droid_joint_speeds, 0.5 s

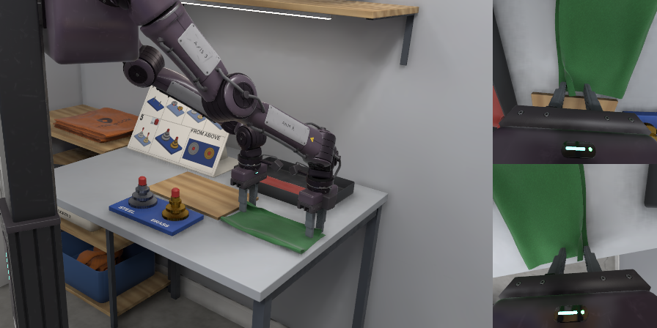R joints 36 9 -20 30 -36 -57 -64, 558 -225 22, 0 0 -100, 96 28 0, 34. L joints 31 -6 -45 40 -37 -60 9, 470 -21 23, 0 0 -100, -92 -39 0, 34. Torso joints 946. Base. Camera -245 -1200 674, 48 80 -36, 87 -50 5

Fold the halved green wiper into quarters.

[-0.18, 0.04, 0.20, 0.43, -0.16, -0.28, 0.31, 0.69, -0.15, 0.09, 0.23, 0.48, -0.33, -0.34, 0.22, 0.69, 0.000, 0.000, 0.000, 0.000]
